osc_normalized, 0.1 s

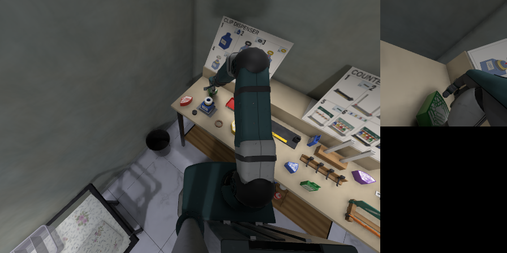R 704 53 39, 2 -9 -100, 98 19 0, 44, tips 15 6 124, 15 88 125, 6 43 74. Base. Head 2 62. Camera 5 176 804, 47 2 -88, 4 -100 0

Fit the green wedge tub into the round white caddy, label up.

[0.001, 0.000, -0.011, 0.000, 0.000, 0.000, 0.08, 0.000, 0.000, 0.000, 0.000, 0.000, 0.000, 0.000, 0.000, 0.000, 0.000, 0.000, 0.000, 0.000, 0.000]
